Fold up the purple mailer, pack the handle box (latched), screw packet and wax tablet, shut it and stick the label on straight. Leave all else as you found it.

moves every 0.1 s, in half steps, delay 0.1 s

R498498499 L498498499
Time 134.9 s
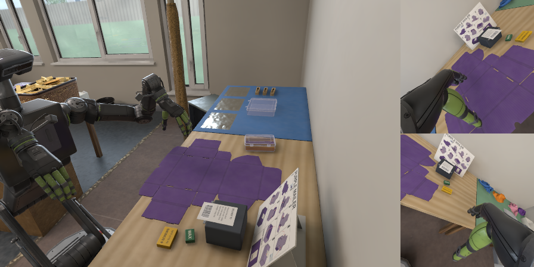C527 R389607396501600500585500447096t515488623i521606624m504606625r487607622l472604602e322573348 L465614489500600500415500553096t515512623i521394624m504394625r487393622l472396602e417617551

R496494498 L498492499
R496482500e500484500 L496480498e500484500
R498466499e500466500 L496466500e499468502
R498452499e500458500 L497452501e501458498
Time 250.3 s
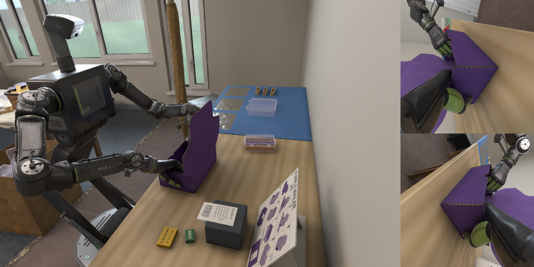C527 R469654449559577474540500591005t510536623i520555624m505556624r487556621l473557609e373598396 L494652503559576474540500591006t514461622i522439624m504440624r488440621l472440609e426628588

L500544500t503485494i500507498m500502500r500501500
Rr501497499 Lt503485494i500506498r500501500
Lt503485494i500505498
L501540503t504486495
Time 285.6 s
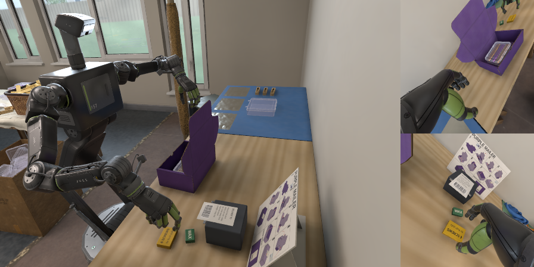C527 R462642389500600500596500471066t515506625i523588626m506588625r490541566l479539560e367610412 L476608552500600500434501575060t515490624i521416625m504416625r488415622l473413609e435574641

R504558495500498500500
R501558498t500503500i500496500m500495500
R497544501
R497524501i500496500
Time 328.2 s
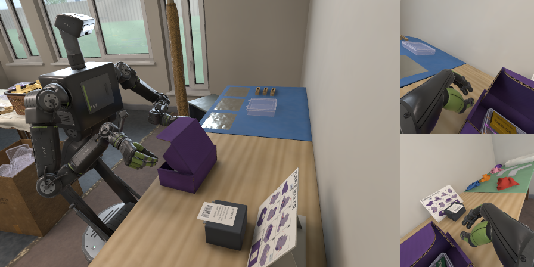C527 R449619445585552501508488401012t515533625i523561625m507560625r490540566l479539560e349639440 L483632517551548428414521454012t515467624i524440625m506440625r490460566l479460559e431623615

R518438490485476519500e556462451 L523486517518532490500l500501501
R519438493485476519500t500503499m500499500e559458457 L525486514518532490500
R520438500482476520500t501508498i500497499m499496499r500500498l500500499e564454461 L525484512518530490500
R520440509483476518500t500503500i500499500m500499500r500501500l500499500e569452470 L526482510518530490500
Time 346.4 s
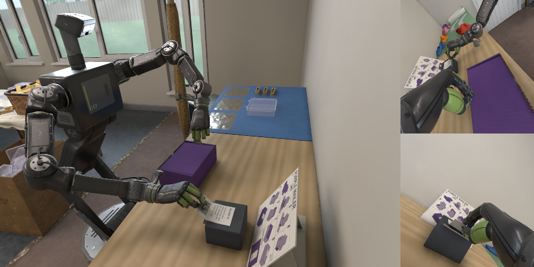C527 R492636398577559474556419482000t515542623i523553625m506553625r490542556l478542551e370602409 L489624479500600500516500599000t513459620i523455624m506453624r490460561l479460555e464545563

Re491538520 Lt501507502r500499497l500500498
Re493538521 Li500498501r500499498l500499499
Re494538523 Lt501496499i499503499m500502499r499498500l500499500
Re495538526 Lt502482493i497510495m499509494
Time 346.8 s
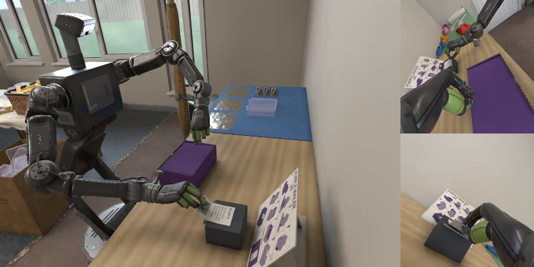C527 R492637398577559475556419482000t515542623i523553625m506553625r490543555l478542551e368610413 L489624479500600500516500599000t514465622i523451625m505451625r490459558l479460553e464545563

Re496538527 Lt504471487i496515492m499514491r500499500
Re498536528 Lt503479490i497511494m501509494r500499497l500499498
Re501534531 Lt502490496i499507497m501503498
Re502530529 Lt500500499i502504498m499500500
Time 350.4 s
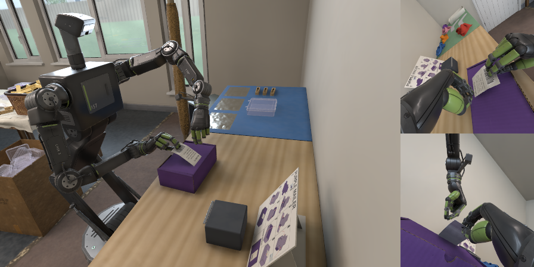C527 R467627475587529461526404488000t515541624i523553625m506553624r490543555l478542551e360640447 L489624479500600500516500599000t515462620i524451625m505451624r490457555l478458550e464545563

Lt501493498i499504499m500504498r500501504l501502504
R498498499 Lt502479492i496511495m499510494
Lt503472487i495515493m499514491r500500501l500500501
Lt503479490i496512494m500509494r500499498l500499498
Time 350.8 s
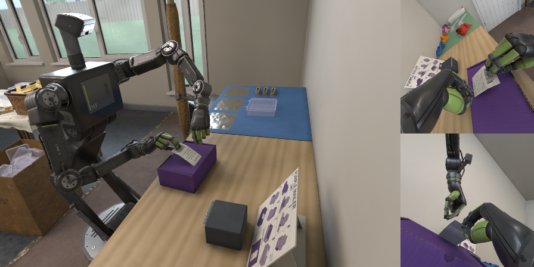C527 R467627475587529461526404488000t515541624i523553625m506553624r490543555l478542551e360640447 L489624479500600500516500599000t515457619i523452624m503456622r490458559l479460554e464545563

Lt502490496i498508496m501503498
Lt500499499i501505498m499499500r500499498l500499498
R499500502 Lt498507502i502501500m499495503r500499498l500499498
R500504504500502500500e509500500 Lt499511503i501498501m500494504r500499498
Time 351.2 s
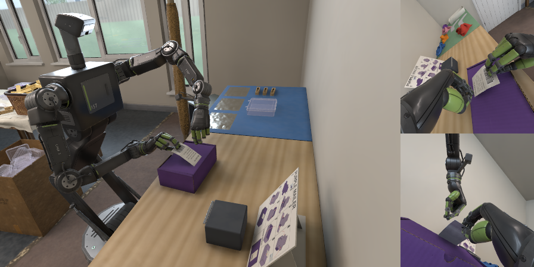C527 R467627475587529461526404488000t515541624i523553625m506553624r490543555l478542551e360640447 L489624479500600500516500599000t516456619i524451625m505456622r490457557l478458551e464545563

R497512505502502505500 Lr500501500l501500501
R494520504504500511500 Lt499504501i499501500m500499501r500502503l501501503
R492520503507500514500 Lt501486495i498508497m500507496r500502504
R493516501507500514500 Lt503474489i496514493m499513492r500500502
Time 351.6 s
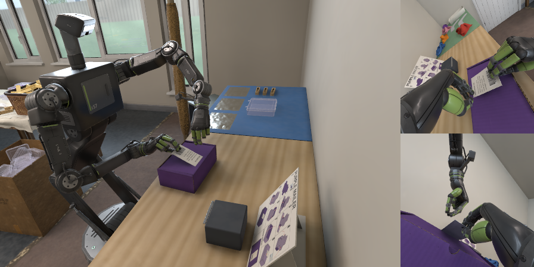C527 R467631476585534461531406486000t515541624i523553625m506553624r490543555l478542551e360640447 L489624479500600500516500599000t515465621i524450626m505451625r490458557l478459552e464545563

R495510502505500509500 Lt504474488i496513493m499512492r500499499l500500499
Lt502484493i496508496m499508495r500499497l500499498
Rt502507498i499495498m500497499 Lt501493497i497504498m498503498
Lt500501500i501502499m498499500r500499498l500499498
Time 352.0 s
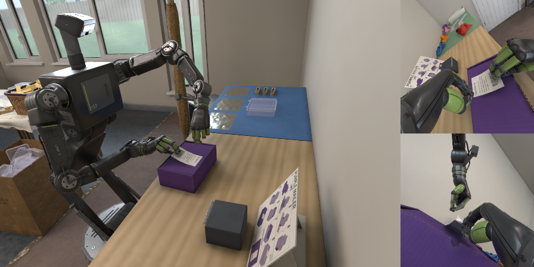C527 R466633476583540462536408483000t515541624i523553625m506553624r490543555l478542551e358641448 L489624479500600500516500599000t516457620i523452624m507455623r490457557l478458552e464545563

L496500498t499509502i501498501m498495502r500499498l500499498
L487510476r499500500l501500500
L475526449i500498501r500501502l501501502e501534459
Rt501508497i499494498m499495498 L473540448t501494498i499504498m500503498r500502504l501502504e504550467
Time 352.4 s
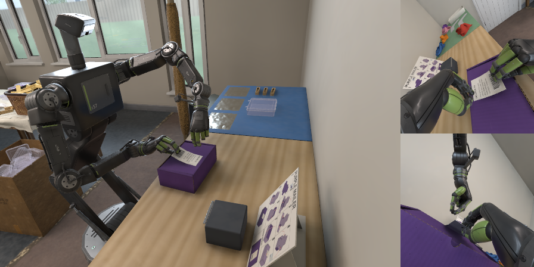C527 R466633476583540462536408483000t515541624i523553625m506553625r490543555l478542551e358641448 L487626476500600500516500599000t515465621i524450625m505450625r490457555l478458550e464546561

L482546467t502479492i497511495m499510494r500501503e507556479
L491540487t504472488i496514493m499514492r500500501l500500501e506546492
L496530498t503479490i496511494m501510494r500499498l500499498e503532497
L499520502t502490496i499508497m501503499e503522499
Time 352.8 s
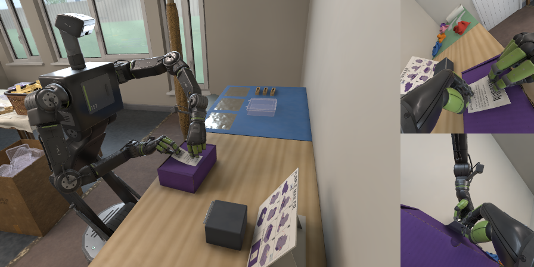C527 R466634476583540462536408483000t515541624i524552625m506552625r490543555l478542551e359641448 L484636469500600501516499599000t515456619i520451625m504456622r490458559l478459553e465556556

L499516502t501498499i505506498m499500500r500499497
L497512503t500507502i505502500m500496502l500499498
L494510504t499511503i501497501m501494503r499499498
L494510504m501495503r500500501l500500501
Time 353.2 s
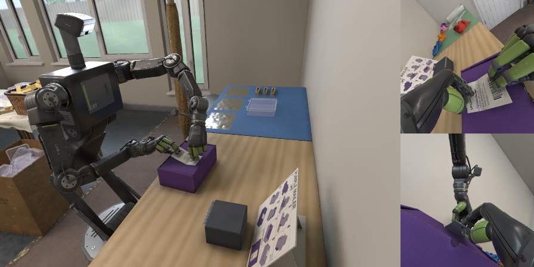C527 R466633476583540462536408483000t515541624i524552625m505552625r490543555l478542551e358641448 L485637469500600500516500599000t515459620i524452625m505454623r490457556l478458550e465559556

Lr500501503l501501503
Lt501493498i500501500m500503499r500502504l501502504
Lt503478492i498508497m499509495r500501502l501501502
Lt504471487i496512494m499513492r500500499l501500500
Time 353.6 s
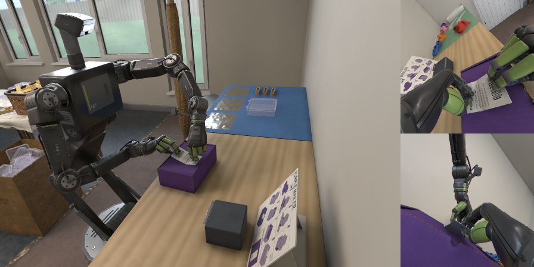C527 R466633476583540462536408483000t515541624i524552625m505552625r490543555l478542551e358641448 L485638469500600500516500599000t515463621i523453624m505453624r490458559l479459553e465559556

L496512505t503478489i497510494m500510493r500499498l500499498
Lt502489495i497505497m501504498r500499497
Lt500498499i498500500m499500500l500500498
Lt499507502i499496502m500496502r500499498l500499498
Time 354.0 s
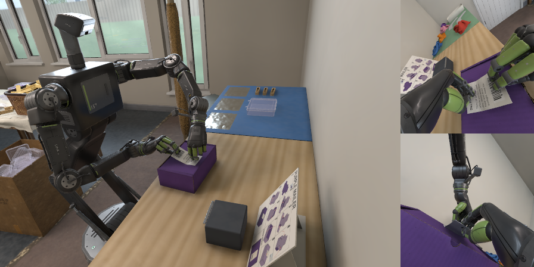C527 R466633476583540462536408483000t515541624i524552625m505552625r490543555l478542551e359641448 L485638469500600500516500599000t515456619i524454623m505456622r490457557l478459552e465560556

L492512507t499511502i501495502m501494503
L484512510i501495502r500500501l500500501
L477512511t499507502r500501503l501501503
L474512514t500500501i501497501m500500501r500501504l501502503
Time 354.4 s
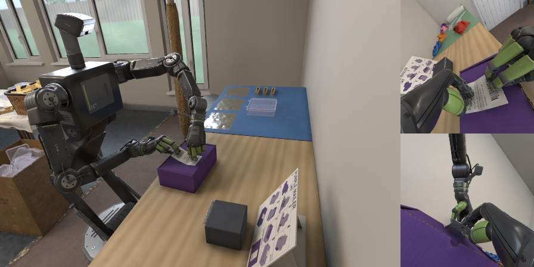C527 R466633476583540462536408483000t515541624i524552625m505552625r490543555l478542551e359641448 L483638470500600499516501599000t514466621i523453624m505452624r490457556l478458551e465559557

L472512513t502485496i499504499m500506497l501501503
L472512513t504472489i497510495m499512493r499500500l500500501
L479510512t504474488i497509495m499511493r499499498l500499498
R500496500500500500500 Lt502485493i498504497m499506496
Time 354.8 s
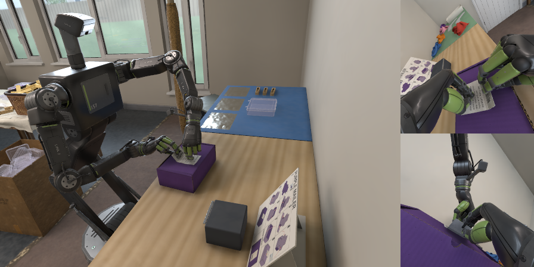C527 R466634476583540462537408483000t515540624i524552625m505553625r490543555l478542551e358641448 L479638471500600499516501599000t514460621i523456623m506455623r490458559l479459554e466556559

Lt501494497i499499500m498502498r500499497
Lt500504501i501495502m499498501l500499498
Lt500508502i502494503m502495503r500499498
R499492502 Lm501496502r500500501l500500501
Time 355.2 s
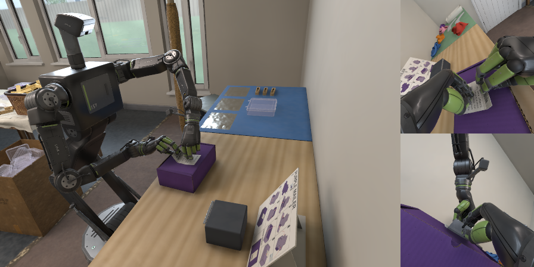C527 R466634476583541462537409483000t515540624i524552625m505553625r490543555l478542551e358641448 L478638472500600500516500599000t514462621i523455623m504453623r490457556l478458551e465555559

R499490502t502508497i499496498m500497498 L494512504r500501502l501501502
R499490502t501504499i499498499m500499499 Lt501499500i502495502m500499500r500502504l501502503
Rt500499500i500501500m500501500 L494512504t503484495i500501499m500506497
Rt500498499i500503500m500503500 Lt504472489i498507496m499512493r500500501l500500501
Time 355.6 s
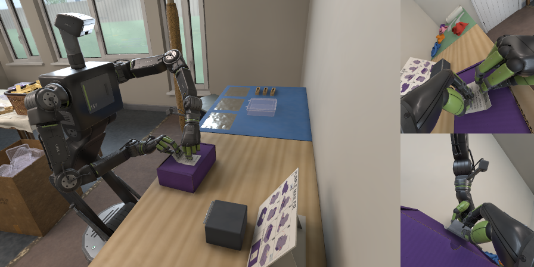C527 R466633476583541462537409483000t514538625i524552625m506552625r490543555l478542551e359641448 L478638472500600500516500599000t513466622i523456623m505452624r490458559l479459553e465555559

Rt500497499i501505500m500505500 L496510505t505472487i497508495m499512492r500499498l500499499
Rt501496499i500508500m500508500r500498504l500499503 Lt505475488i496507496l500499498
Rt501496500i500507501 L496510505r500499498
Rr500498507l501498506 Lt504477489i497510495r500499498
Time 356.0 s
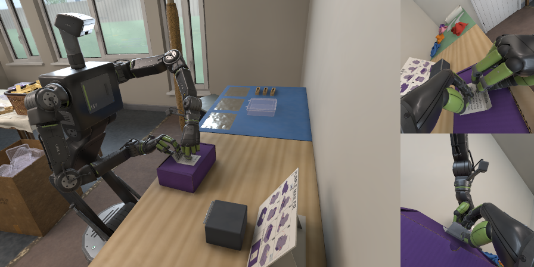C527 R466632476583540462537408483013t514530624i524558625m506559625r490542557l478541552e359641448 L478638472500600500516500599000t514459620i521455623m507454623r490458558l478459552e465555559

Rr500500504l501499503 Li498512494
Rt501502499m501500500r500500504l500500503 L498510504t505476489l500499499
Rl500500502 Lt504483492i498507496m498508495r500499498l500499498
R493498501t501502500r500500502 Lt503491496i499503499m498504498
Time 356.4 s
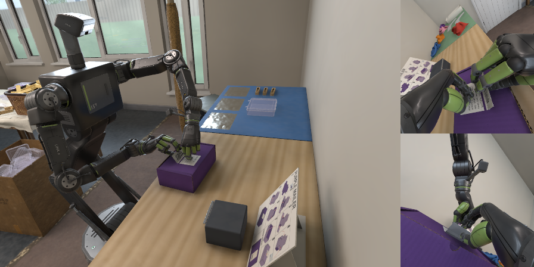C527 R466632476583540462537408483017t515529624i524561625m506561625r490541563l478540557e359641448 L478638472500600500516500599000t514458621i522455623m507454623r490457556l478458551e465555559

R489498504t501503500r500500502 Lt502499499i500499500m498500500r500499498l500499498
R489496506l501500501 Lt501507501i501494502m499496502r499499498
R489496506t501505499r500499501 Lt501507501i502494502m500496502r500501501l501501501
R486494507t501506499r500499501l501500501 Lr500502503l501502503
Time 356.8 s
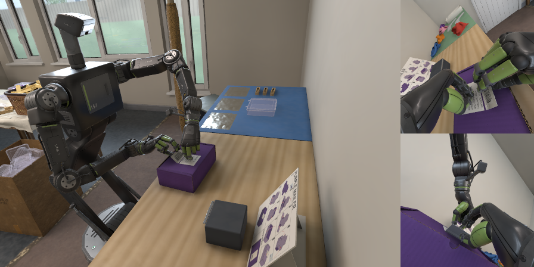C527 R465633477583540462537409483019t515527625i524561625m507561625r490541565l478540559e358641448 L478638472500600500516500599000t514462621i523455623m505453623r490456554l478457549e465555559

R483494508t501507498 Lt501503501m500497502r500502505l501502504
R483494508t500508498 Lt502492498i501499501m500502500r500501504l501501504
R485494509t500509498 Lt503479492i499505498m499508496
R489498506t499502500 Lt504471487i497510495m499512493r500500499l501500500
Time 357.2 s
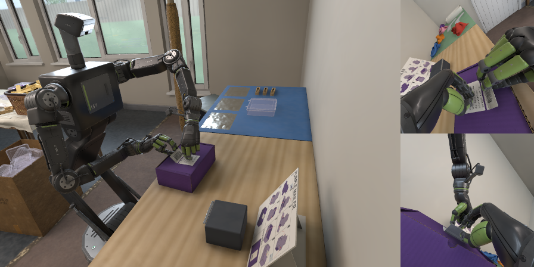C527 R462632478583540462537408483012t516534624i524561625m507561625r490540566l479540559e356641449 L478638472500600500516500599000t515462621i523455623m504454623r490458559l479459554e465555559

R491498505t499498501 L498512504t503480491i498506497m501508495r500499497l500499498
R492500503 Lt503491497i500503499m501502499
Lt502500499i504500500m500498500r500499497l500499498
Lt500509502i502495502m500494503l500499498
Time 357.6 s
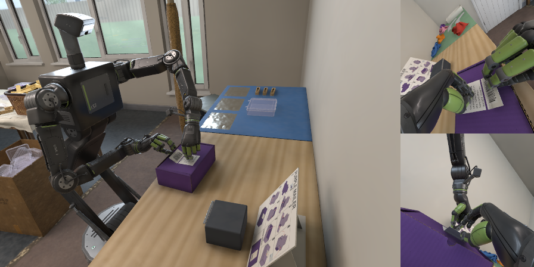C527 R460632479583540462537408483013t515533624i524561625m507561625r490540566l479540559e355641449 L479638472500600499516501599000t515458620i523454624m505455623r490457557l478459552e466555559

Lr500500499l500500499
Li502494503r500501502l500501502
R488496503 L493510506t501500500i502495502m500499501r500501504l501501503
R474494504t500497500i500503500m500503500 Lt502485495i500502499m500505497l501501503
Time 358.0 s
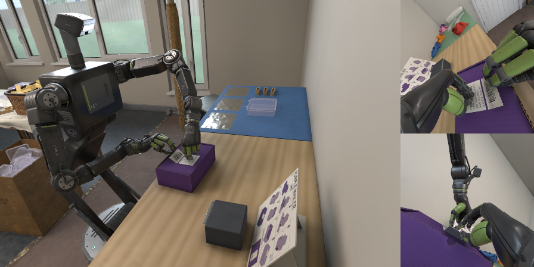C527 R460632479583540462537408483013t515533624i524561625m507561625r490540566l479540559e355641449 L479638472500600500516500599000t515466622i523455624m505452624r490458557l478459552e466555559

R464476481t500487500i500513500m500513500 L494510504t503473488i498508495m499511493r500500501l501500501
R457454454 L494508504t503474488i497508495m499511493r499499498l500499499
R459448435e466474436 L485506509t502485494i498502498m499505497l500499498
R464450424e467464428 L476508513t501494498i499498500m498501500r500499497
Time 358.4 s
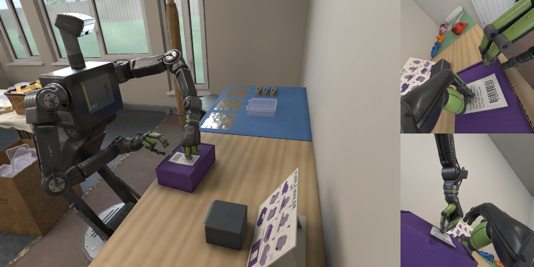C527 R452625472583541462537409483036t515522625i524573626m507573625r490540566l479540559e349640444 L478638472500600500516500599000t515459620i524456623m507455622r490458558l478459553e466555559

R471452420e465458429 L471508515t500504501i500495502m499497502l500499498
R471454419e462450430 L469508519t500509503i502494503m501495503r500499498
R472456421 L467508518t500508502r500500501l500500501
R473456424 L467508518t500505501m500498501r500501503l501502502
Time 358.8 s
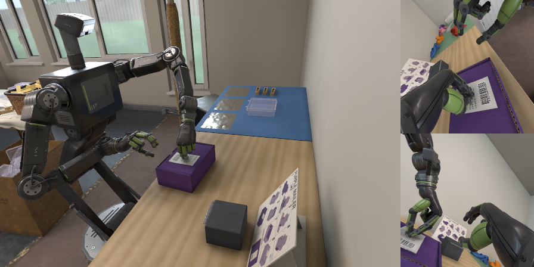C527 R446615454583541462537409483039t515520624i524574625m507574625r490540566l479540559e340631428 L473638474500600500516500599000t514464621i524453625m505452624r490457556l478457550e465552561

R480468449 L468508516t501492497i500501499m500503498r500502504l501502503
L470508517t503478492i497508496m499509495r500501502
R500498500 L471508520t504471487i496512493m499513492r500500499l500499500
L472506518t503478490i497509495m500510494r500499498l500499498
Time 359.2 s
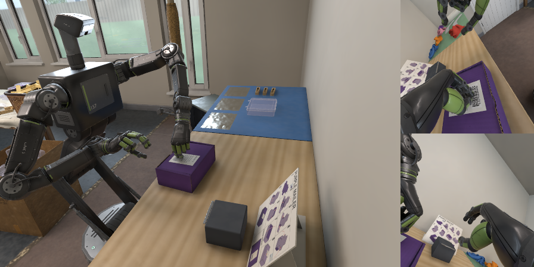C527 R442610445583540462537409483039t515520624i524574625m507574625r490540566l479540559e334622419 L467638477500600500516500599000t515459620i523454624m503455622r490458559l479460553e464548562

L481506513t503489495i500506497m501504498r500499497
L488504508t501497499i502504499m499501500l500499498
L495494506t499506502i499496502m500497502r500499498l500499498
L496478505t499510503i501495503m501495503
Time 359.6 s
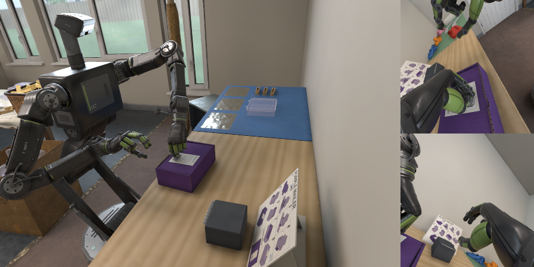C527 R443611445583540462537409483039t515520624i524574625m507574625r490540566l479540559e334622419 L464638478500600500516500599000t515457620i525454624m504455623r490457556l478458551e464545562

L501444507t499512503i501492503m501492503r499500500l500501500
L507414514t498518503i502483503m500482503r500502504l501501502
L520412538t499519502i500477501m501478501r500501506l501502506
L538428561t500515501i501479500m501477500r500502506l501502506
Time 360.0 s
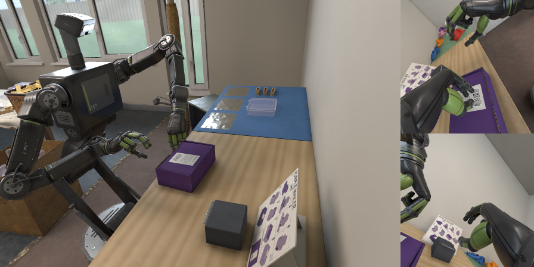C527 R443611445583540462537408483039t515520624i524574625m507574625r490540566l479540559e334622419 L465625481500600500516500599018t514473623i526440628m505441627r490458558l478459551e462538566

L550444578i499486498m501485499
L555452582t501503500i498494498m500493499r500500502
L555454582r500500502l500500502
L550456578r500500502
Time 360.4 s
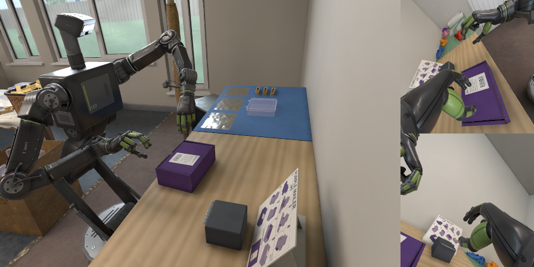C527 R443611446583540462537409483039t515520624i524574625m507574625r490540566l479540559e334622419 L476613497500600500516500599047t514485624i525423626m506423626r490459563l479461557e461535584

L532470554t500499500r500500502l500500502
L511488520t501499501i500501500r500500502
hold
hold
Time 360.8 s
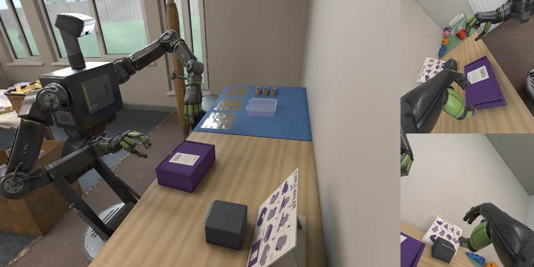C527 R443610446583540462537408483039t515520624i524574625m507574625r490540566l479540559e334622419 L482608506500600500516500599046t515484624i524423626m506423626r490459565l478461559e460536594

hold
hold
hold
hold
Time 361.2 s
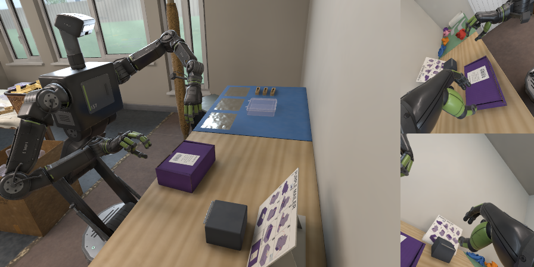C527 R443611446583540462537408483039t515520624i524574625m507574625r490540566l479540559e334622419 L482608506500600500516500599046t515484625i524423626m506423626r490459566l478461559e460536594

hold
hold
hold
hold
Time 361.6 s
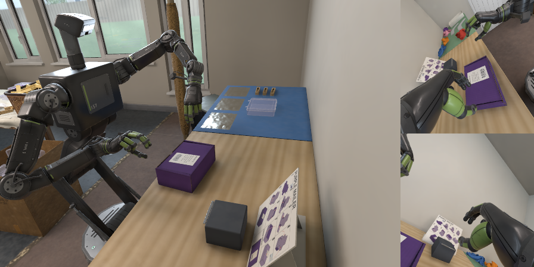C527 R443611446583540462537409483039t515520624i524574625m507574625r490540566l479540559e334622419 L482608506500600500516500599046t515484625i524423626m506423626r490459566l478461559e460536594

hold
